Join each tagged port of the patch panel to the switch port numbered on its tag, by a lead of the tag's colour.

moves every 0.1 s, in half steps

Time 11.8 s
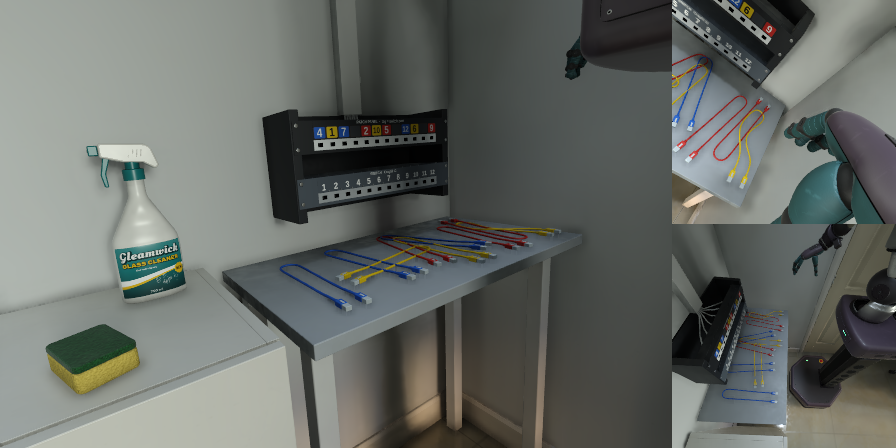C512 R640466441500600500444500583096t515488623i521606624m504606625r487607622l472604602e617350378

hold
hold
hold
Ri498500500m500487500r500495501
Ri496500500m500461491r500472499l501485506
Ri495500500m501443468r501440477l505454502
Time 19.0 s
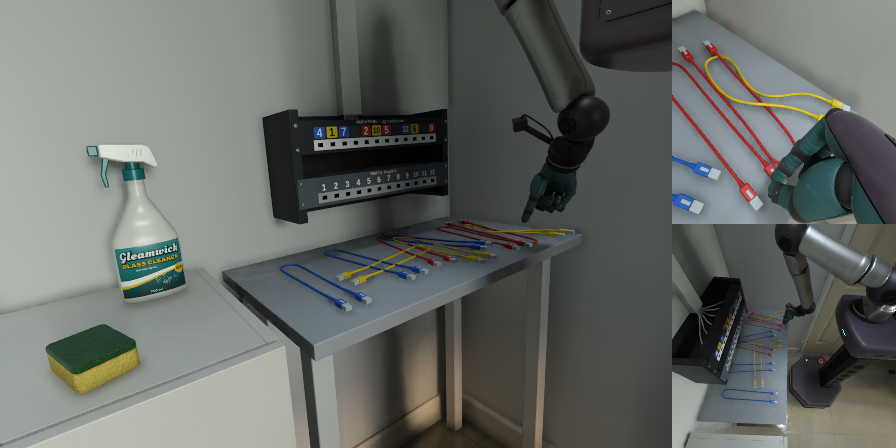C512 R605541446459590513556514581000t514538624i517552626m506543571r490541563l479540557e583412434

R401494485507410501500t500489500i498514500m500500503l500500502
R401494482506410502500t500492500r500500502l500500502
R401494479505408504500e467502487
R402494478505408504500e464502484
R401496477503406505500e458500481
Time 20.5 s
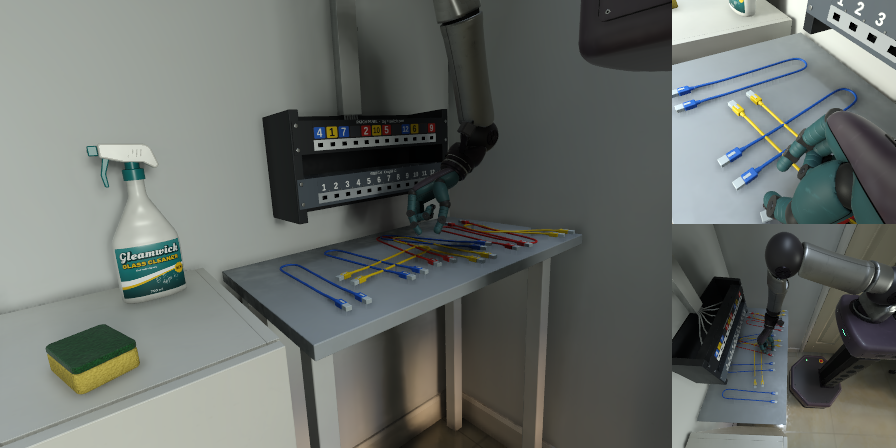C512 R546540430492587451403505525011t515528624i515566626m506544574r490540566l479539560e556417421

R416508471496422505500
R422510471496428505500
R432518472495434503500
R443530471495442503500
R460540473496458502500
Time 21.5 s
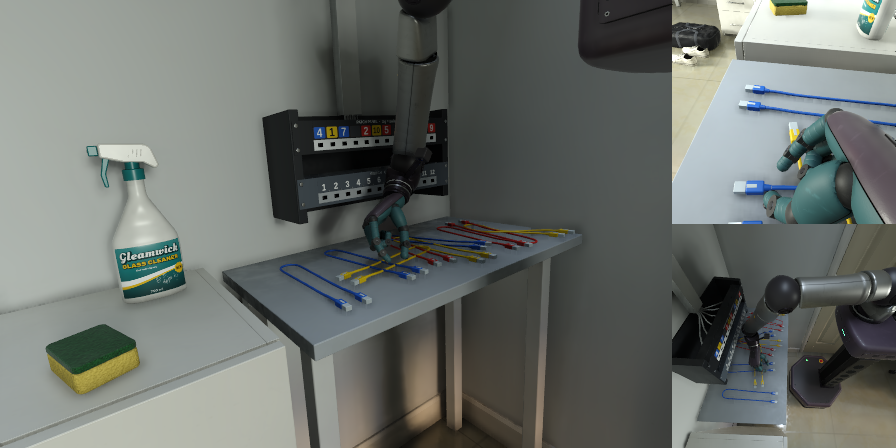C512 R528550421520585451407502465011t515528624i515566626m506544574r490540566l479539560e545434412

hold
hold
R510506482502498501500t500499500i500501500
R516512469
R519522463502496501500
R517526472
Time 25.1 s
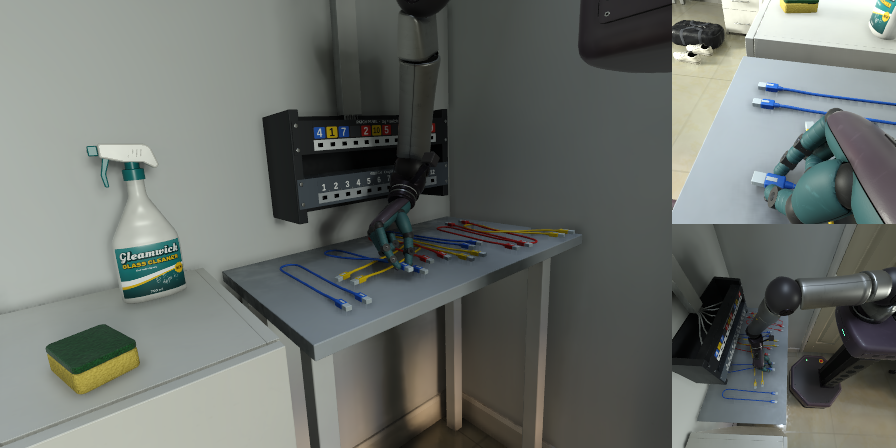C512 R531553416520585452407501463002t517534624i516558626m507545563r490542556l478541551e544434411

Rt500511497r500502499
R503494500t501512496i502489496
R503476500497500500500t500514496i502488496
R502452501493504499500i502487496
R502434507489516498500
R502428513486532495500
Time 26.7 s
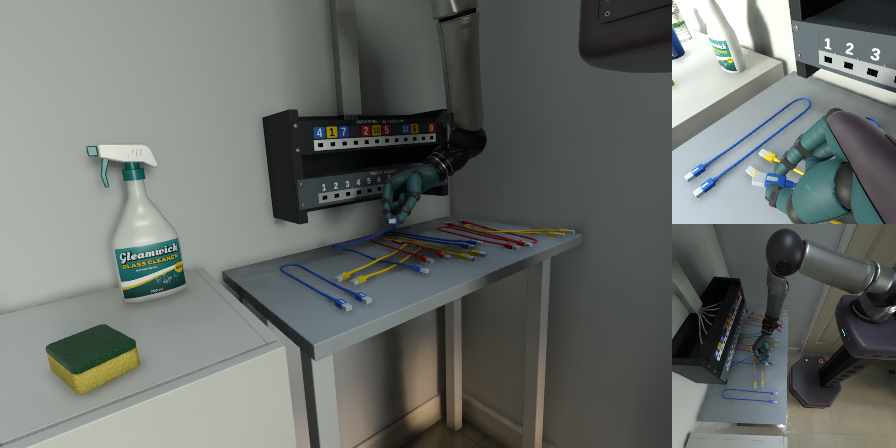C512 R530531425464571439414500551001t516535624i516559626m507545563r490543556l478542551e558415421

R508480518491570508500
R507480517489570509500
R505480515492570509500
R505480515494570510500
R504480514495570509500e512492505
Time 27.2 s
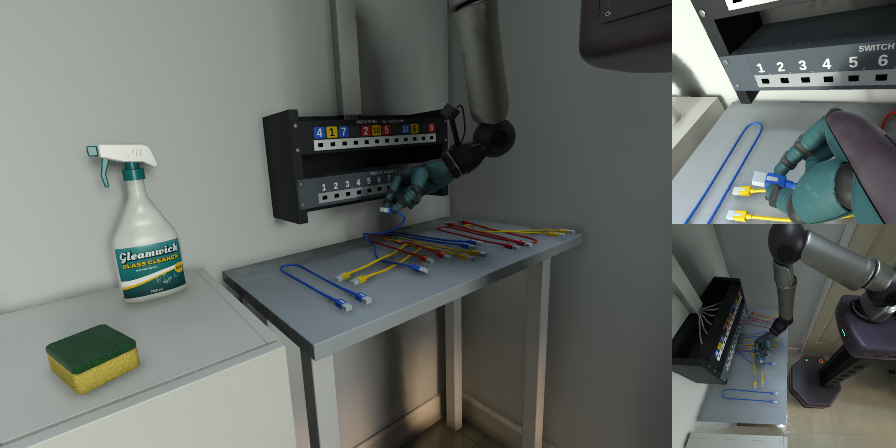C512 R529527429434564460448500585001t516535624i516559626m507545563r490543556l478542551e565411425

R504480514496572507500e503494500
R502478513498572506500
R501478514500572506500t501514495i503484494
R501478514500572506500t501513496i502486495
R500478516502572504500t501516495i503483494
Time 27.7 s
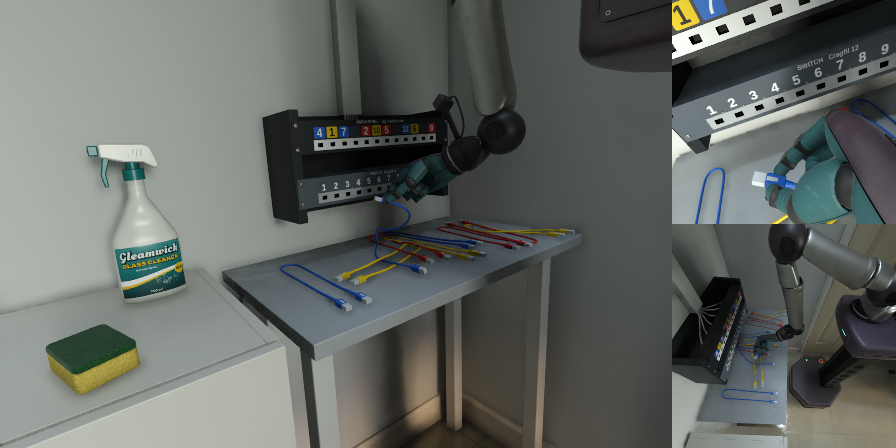C512 R528523433420560496495500600001t516535624i516559626m507545563r490543556l478542551e565410425

R500478516500572503500t501518493i503481493
R498478514500572500500t502521491i504479491
R497478516500570500500t502524490i504476490
R495480514500568497500t502521492i504478491
R494480516498566496500t502522491i502476489
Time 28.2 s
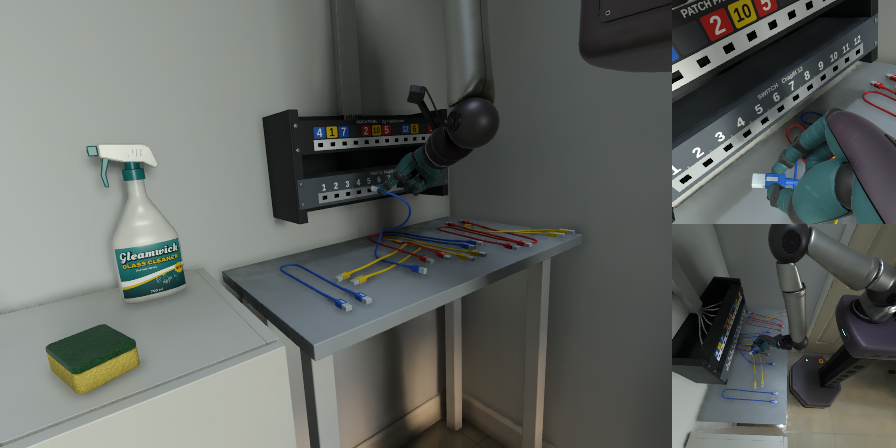C512 R527519438428560534542499591001t515536624i517558626m507545563r490543556l478542551e561408422

R494480516497564495500t504525490i502473488
R494482516495560493500t504518493i503481492l500500499
R491484516495556493500t503516495i502483494
R491486519492552493500t503514496i501485495
R490490520491548492500t502513496i502487495
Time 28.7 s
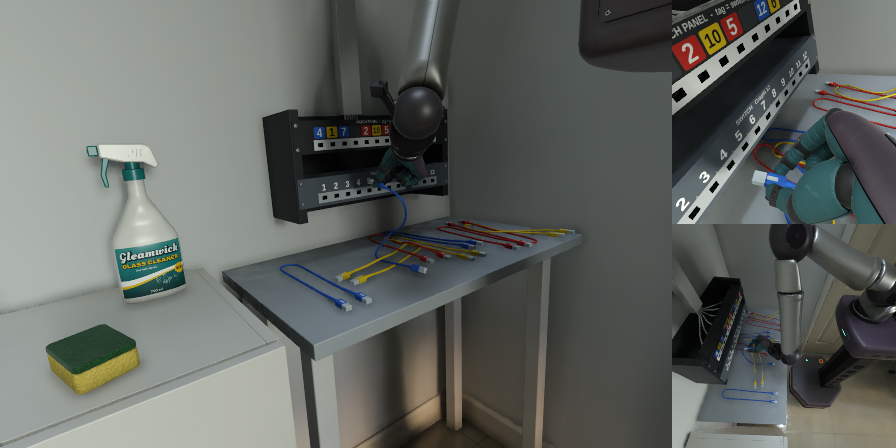C512 R526516443449564557574499567001t516536624i516559626m507545562r490543556l478542550e559406419

R489494522487542491500
R486498525485536490500
R483504528481528488500
R482510529479522487500
R482514532478512486500
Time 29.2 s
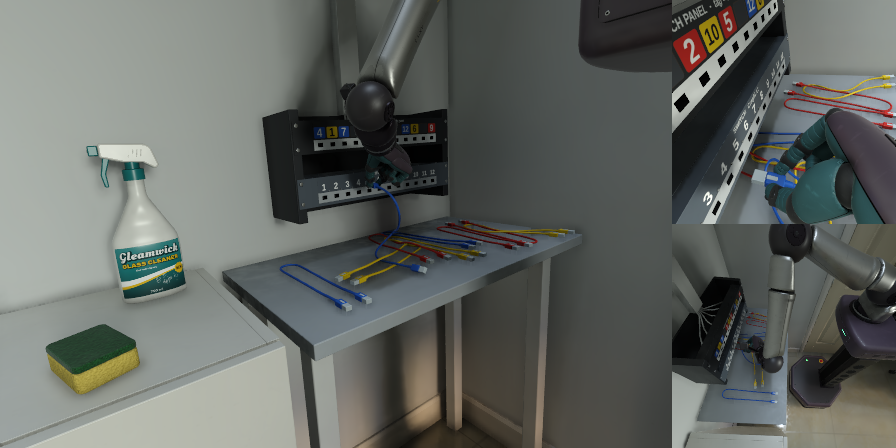C512 R523517448468574559587499549001t516536624i516559626m507545562r490543556l478541550e559406419

R484516531477506487500
R485518529478502489500
R486516525480500490500
R490512518
hold
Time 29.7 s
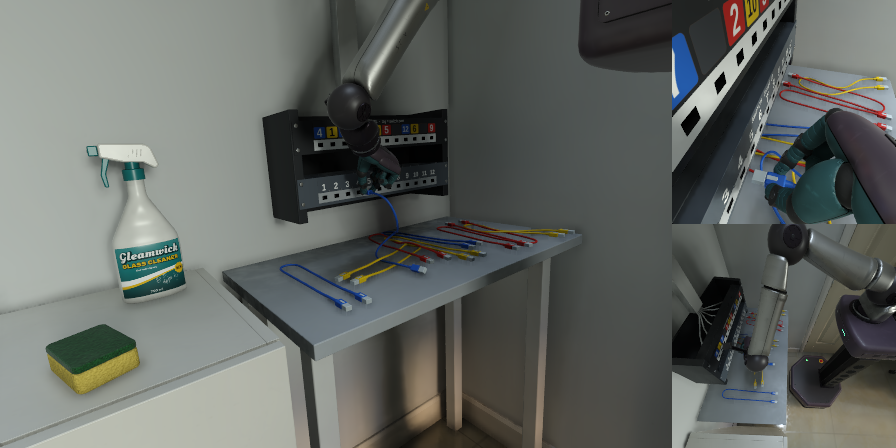C512 R520521453475584549588499548001t516536624i516559626m507545562r490543556l478541550e561409422

hold
hold
hold
hold
hold
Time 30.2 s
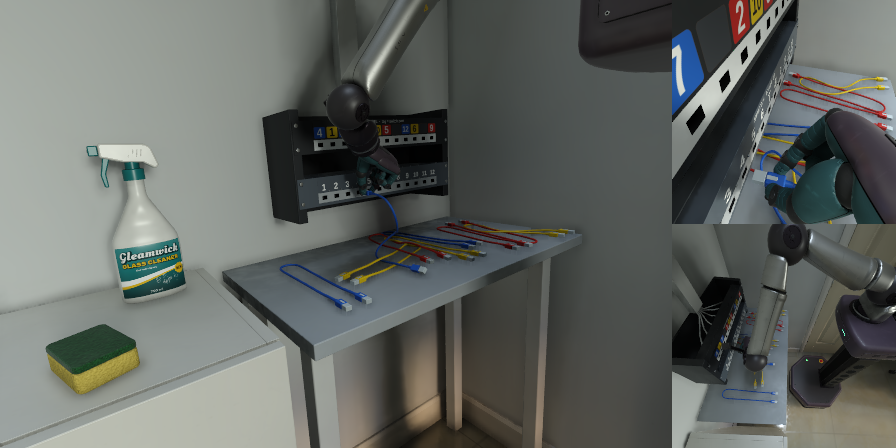C512 R520521454475584548588499548001t516536624i516559626m507545562r490543556l478541550e561409422

R504498501
hold
hold
R504498498498500499500
hold
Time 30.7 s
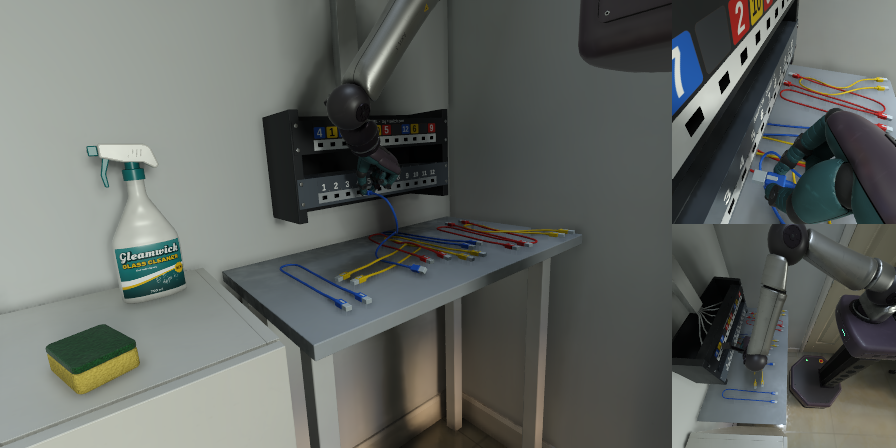C512 R520521454475584548588499548001t516536624i516559626m507545562r490543556l478541550e562409422

hold
R502500504498500499500
R499500507496500499500
R499500510
R498500509
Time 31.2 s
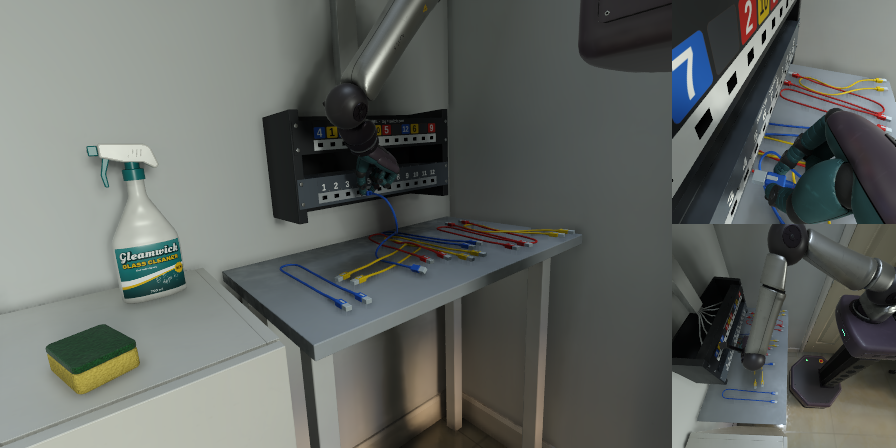C512 R520521455476585546588499548001t516536624i516559626m507545562r490543556l478541550e562409423

R499500504500500500500
hold
hold
R503498500
hold
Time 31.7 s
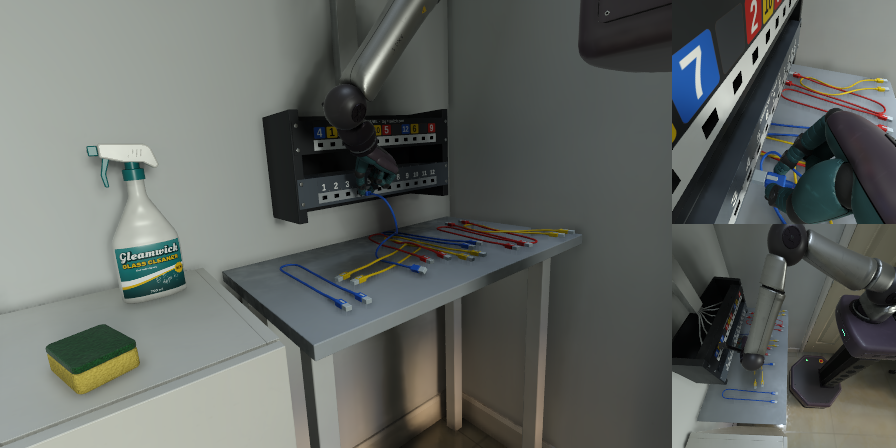C512 R519521455476585546588499548001t516536624i516559626m507545562r490543556l478541550e562410423

Rt500513496
R502498501
R500496503
R499496504
R499498504
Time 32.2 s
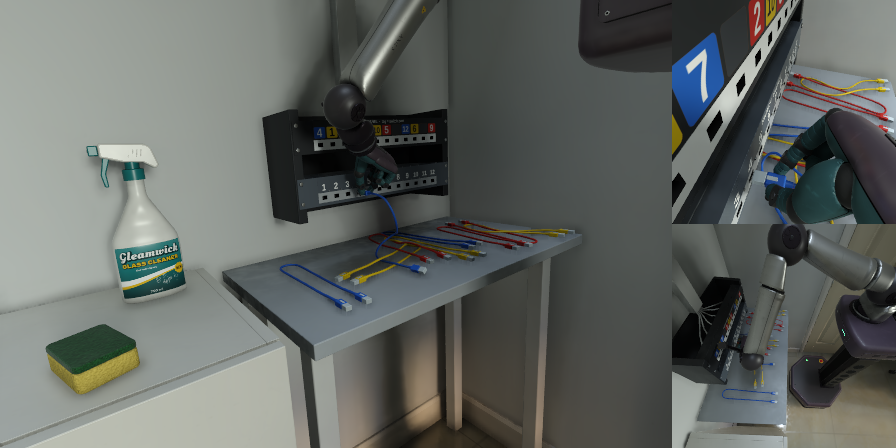C512 R519521456476585547588499548001t516535625i516559626m507545562r490543556l478541550e562410423

R499498504
R499498504
R499498504
hold
hold
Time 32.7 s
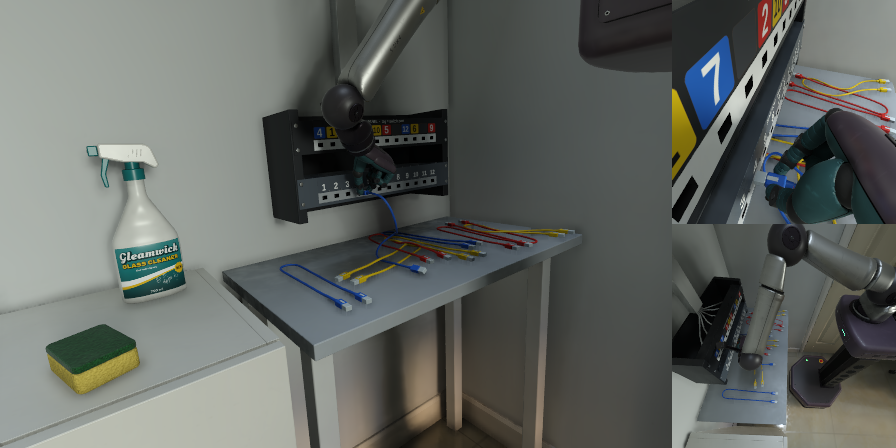C512 R518521457476585546588499548001t516535625i516559626m507545562r490543556l478541550e562410423

hold
R500500503t501514495i502487496
R499500507
R496498510
R495498512t501510497i501489497
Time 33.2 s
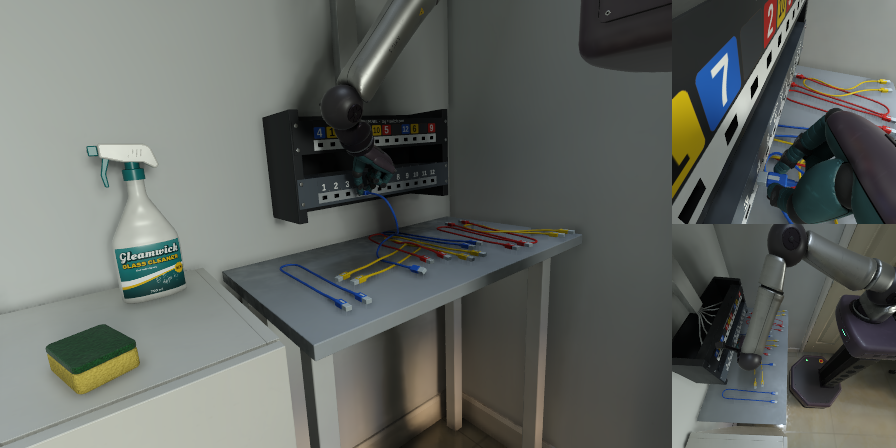C512 R518521457476585546588499548001t515537624i516560626m507545562r490543556l478541550e562410423

Rt501503499i500496499
Rt501498500i500500499
R502500501t501496500i500502499
R504500498t502495500i500504499
R505498494i500503500
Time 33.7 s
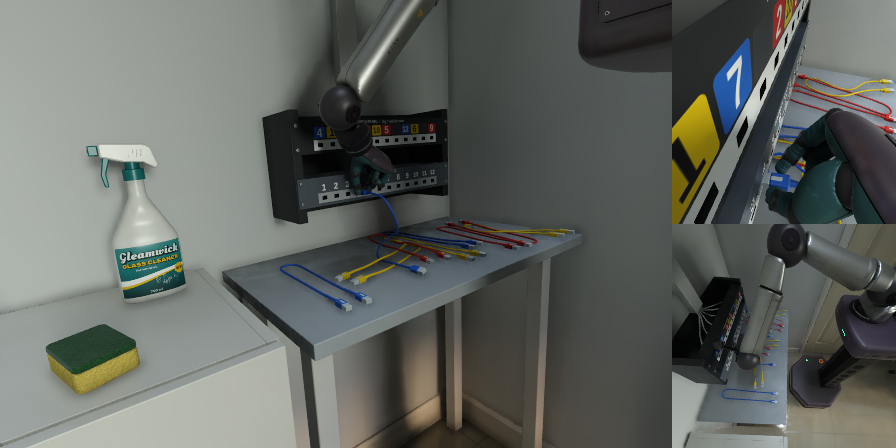C512 R517521458476585546588499548007t515532624i516563626m507545562r490543556l478541550e562411423

R505498494m500500502r500499502l500499501
R507500492505500504500t500499500i500499500m500499505r500498504l501498505
R509502489510502506500m500499504r500498507l501499504
R512504486516502509500m500499507r500499504l501499506
R512506484519504512500m500500505
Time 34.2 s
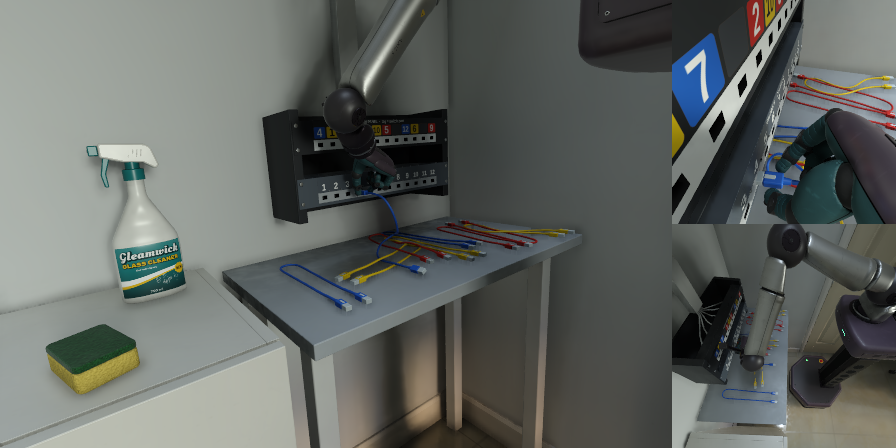C512 R518521457473582551588499547007t516531624i516564626m507543569r490541562l479540556e561411422

R513506485519504512500r500500502l500499504
R512506484519504512500m500500502l500500502
R510504485518504510500m500500502r500500502l500500502
R512504486516502509500m500500502r500500502
Rm500500502
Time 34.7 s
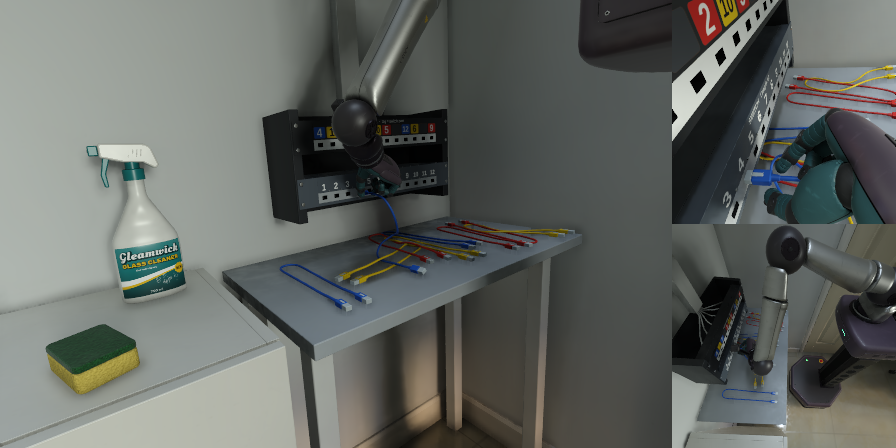C512 R520522454469572562589500545007t516531624i516563626m507543573r490541564l478539560e557413420

hold
Rr500499501
hold
Rr500499501
Rt499503501i500494500
hold
Rt499504500i500494500
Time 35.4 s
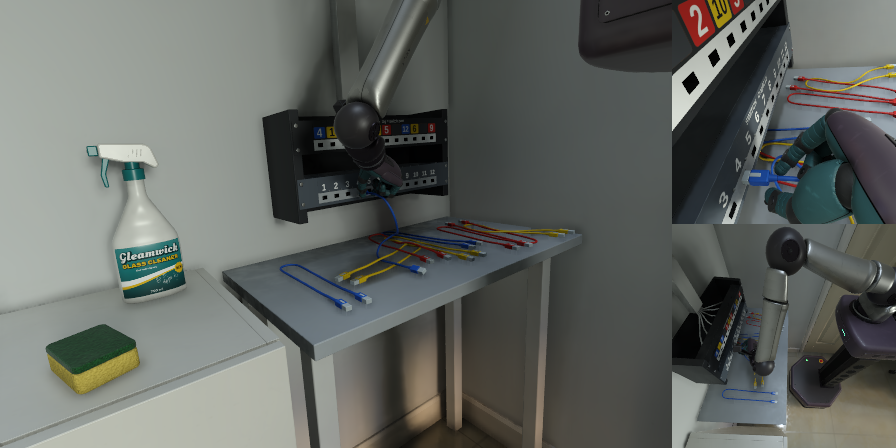C512 R520522454469571563589500545004t515533625i516559626m507543574r490540566l478539560e557413420

Rt500506500i501494500
Rt500506500i501494500
Ri501494499
Rt501506498i501492498
R503500500502500501500t502516494i503482493m500500498r500501498l501500498
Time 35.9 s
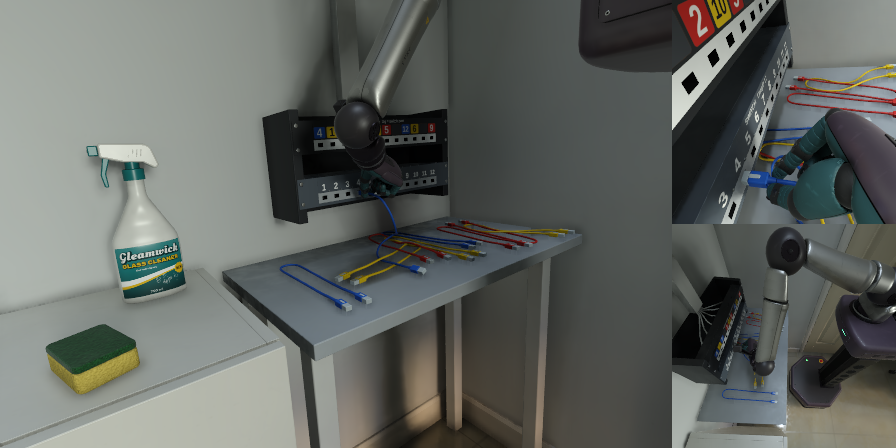C512 R520522454469571563589500545000t515537625i516555626m507543574r490540566l478539560e557413420

Rt503525490i505474489m500500497r500500497
Rt503528488i505472487m500500497l501500497
R499498502t503528488i505472487m500500497r500500497
R493496508t503529487i505472486m500500497r500500497l501500497
R488496514t503531486i505471485m500500497r500500497
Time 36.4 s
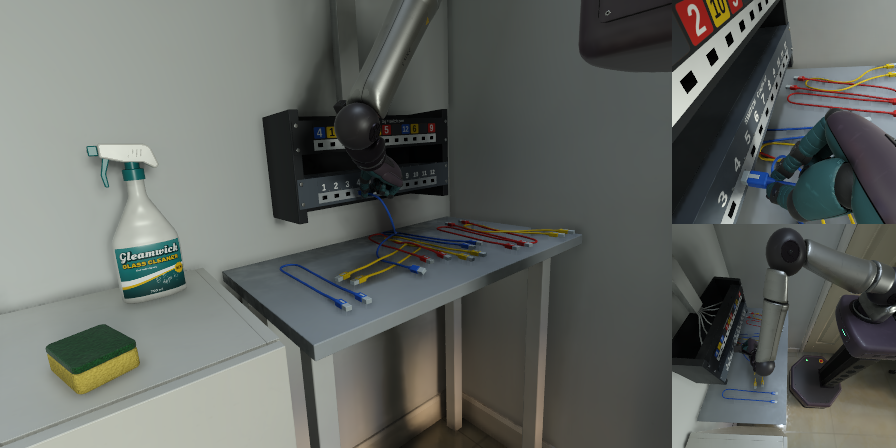C512 R520522454468571563589500545000t515537625i517552626m507543569r490540562l479539556e556414420

R484494521m500500497r500500497l500500498
R482494524i506470484m500500497r500500497l500500498
R479494527m500500497l500500498
R479494524
R476494527502500501500m500501498r500501498l500501498
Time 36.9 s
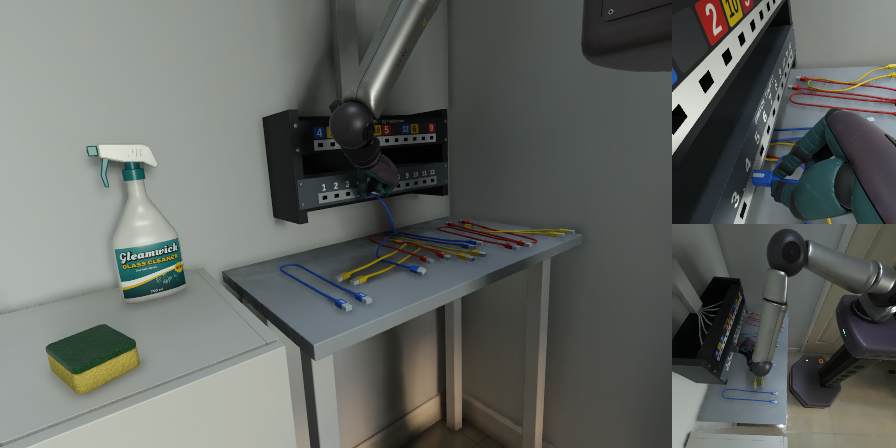C512 R519522456469572563589500545000t512541624i516555626m507543565r491540558l479539553e556414420

R476494527
hold
R483494522t506523490i506470486r499501500l500500501
R491496513t505510495i503484493m500499504r499500503l501499503
R500498506t504494500i500501498m500499509r499502506l500501505
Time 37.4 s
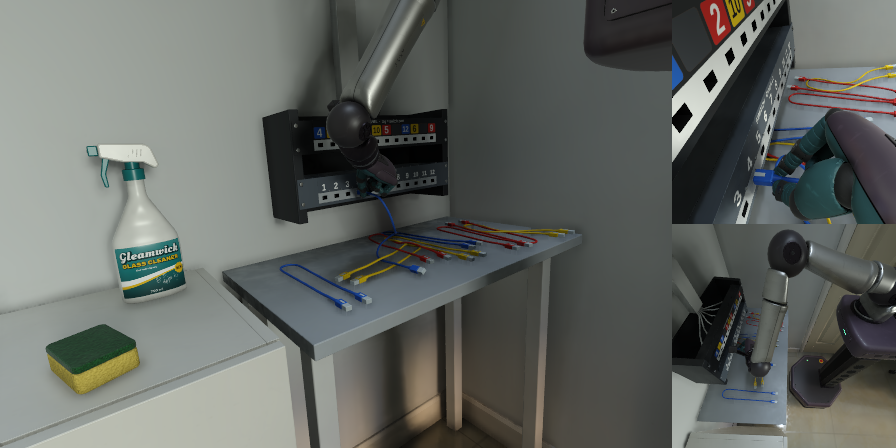C512 R518522456470572562590499544000t511542623i516556627m507544564r490541557l478540552e556414419

R508500497t504488501i500507499m499499509r500499507l500499506
R512498492t504487502i499507499
R512498492t503489501i500507499m500500502r500498504l501499503
Rt500497500i499503499m500500501r500500502
Ri500501500
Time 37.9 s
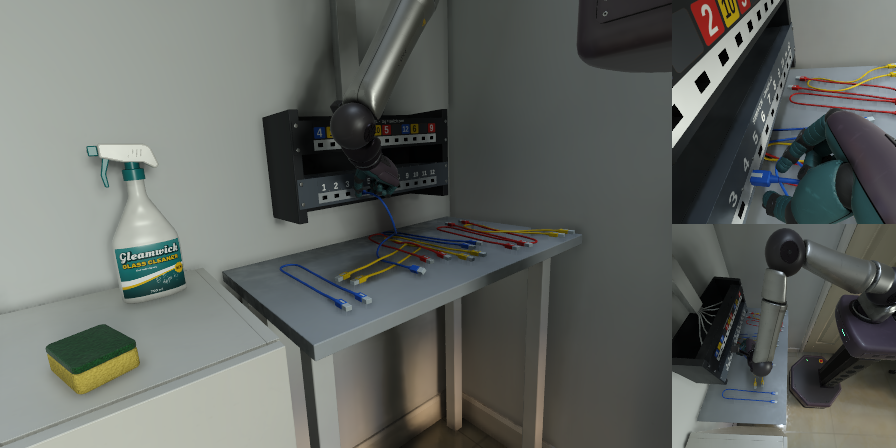C512 R519522455469571563589500545010t516528624i516564625m506543573r490540565l479539559e556414420

Rt499502500
Ri500499501
R505496497
R512478486
R520460475500496500500
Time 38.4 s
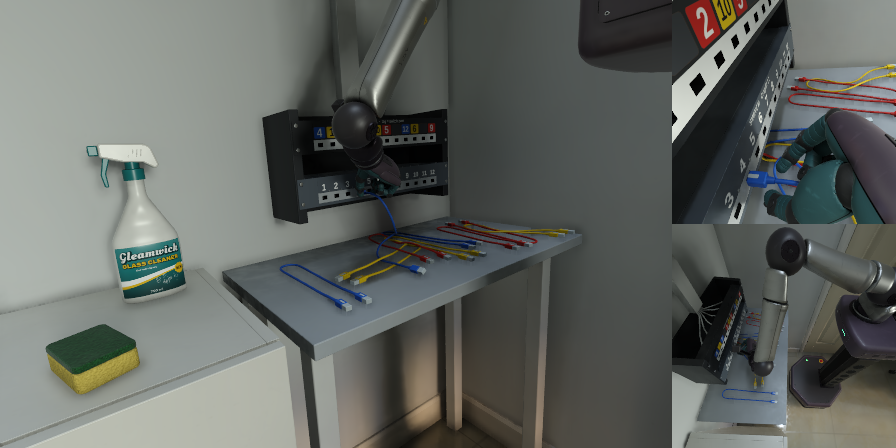C512 R520521454469571563589500545009t515530624i515564626m506543574r490540566l479539559e557413419

R531450468497480500500
R539454468497462500500
R542470473496446499500
R541488483495434496500t500498500i500502500
R538504491494426495500
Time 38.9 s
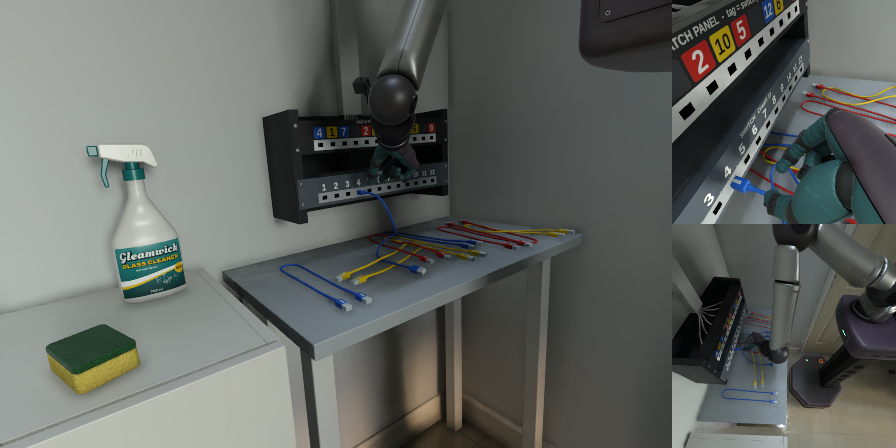C512 R526514449454572552575500566009t515530624i515564626m506543574r490540566l479539559e563400419

R537512495495420493500
R535518496495416493500e564482530
R534520498495414493500e575490536
R531522498497412492500e586496541
R530524500497410492500e596500542
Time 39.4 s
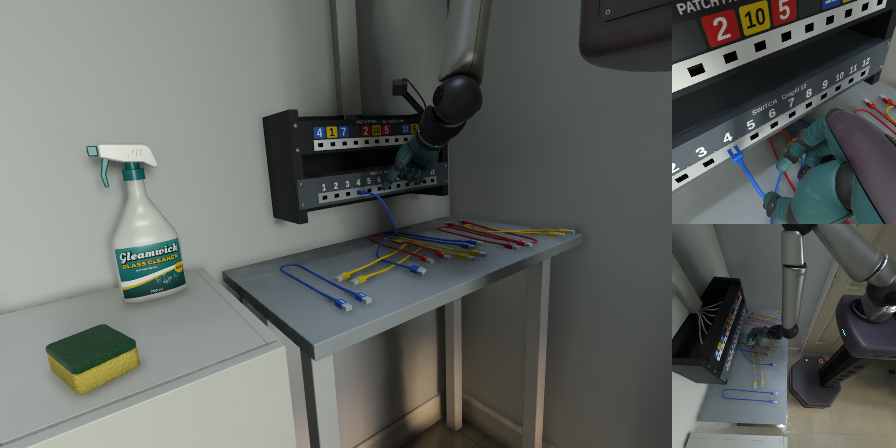C512 R531517447438576522533500594011t515528624i516565626m506543574r490540566l479539559e576396425

R528526501499410492500e602506542
R529528504499410492500e602512539
R526528504501410493500e604518536
R526528504502410491500e603526532
R524530506504414493500e594532529
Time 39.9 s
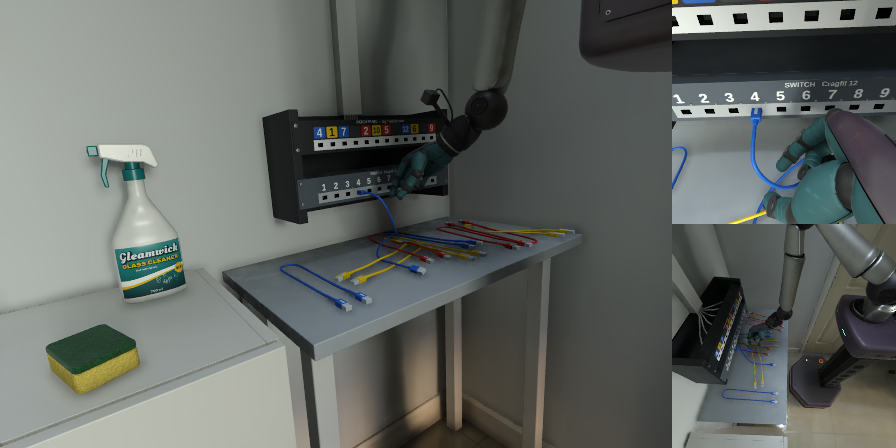C512 R536524446443580479466501594011t515528624i516565626m506543574r490540566l479539559e595399433

R523530507507418492500e554530521
R520530510508418494500e507532514
R517534507507416492500e466534508
R516534503507412492500e442540505
R518538497505412494500
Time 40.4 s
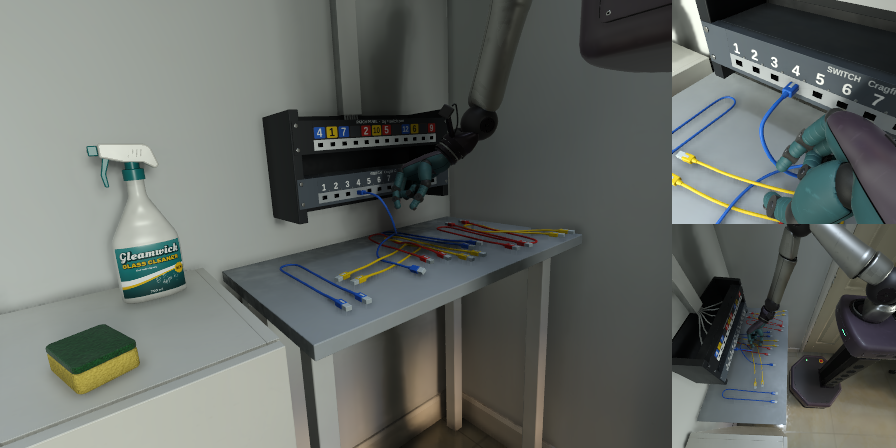C512 R540530447466583456420500560011t515528624i516565626m506543574r490540566l479539559e598405436

R517538496505414494500
R517538493507416495500
R514538493507422495500
R511538494507428498500
R509544492506436500500
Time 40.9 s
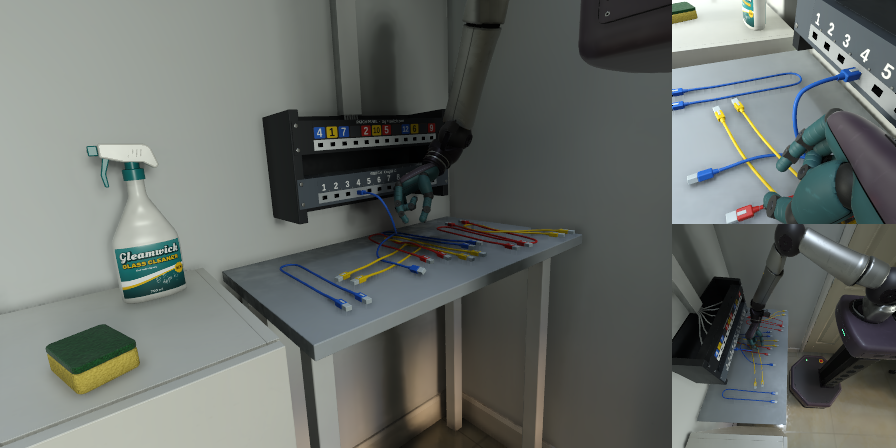C512 R544538446497586449400501508011t515528624i516565626m506543574r490540566l479539559e585416436

R509552489506446500500
R509558487503460500500
R508556485e492560503
R506544487
R502526491
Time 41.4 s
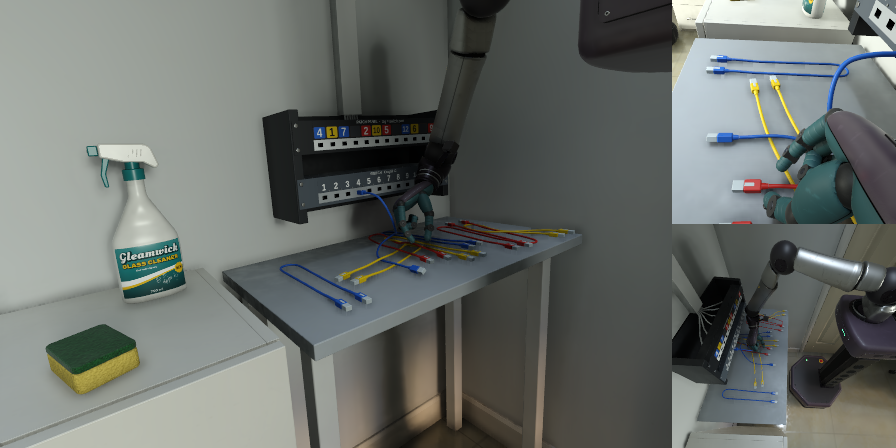C512 R546549444510587452402501482011t515528624i516565626m506543574r490540566l479539559e580429436

hold
hold
hold
R501498498
hold
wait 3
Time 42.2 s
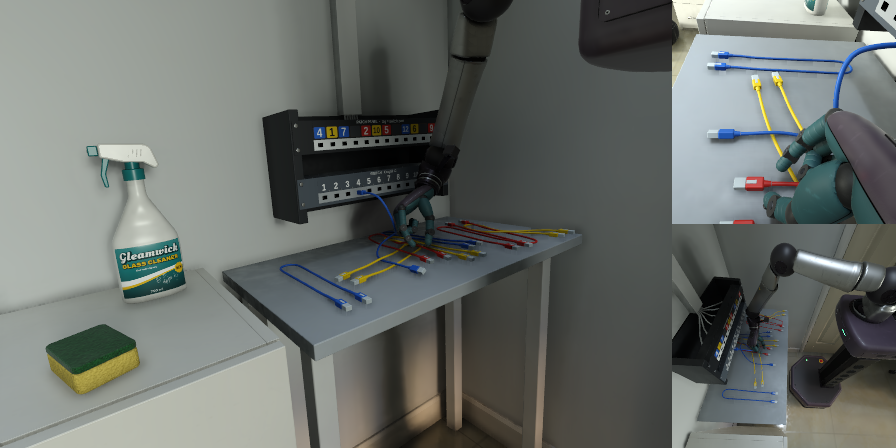C512 R546550444510587452402501482011t515528624i516565626m506543574r490540566l479539559e580430436

R503506481
R505514464501498498500
R506522460
R505528467
R504528480
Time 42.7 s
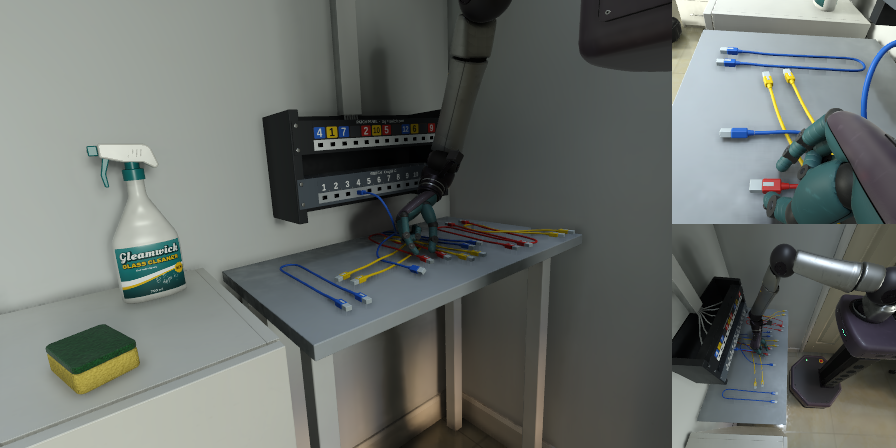C512 R546553439511587452402502481011t515528624i516565626m506543574r490540566l479539559e579430436

R502526489
R501520496
R501516498
hold
Ri499501500
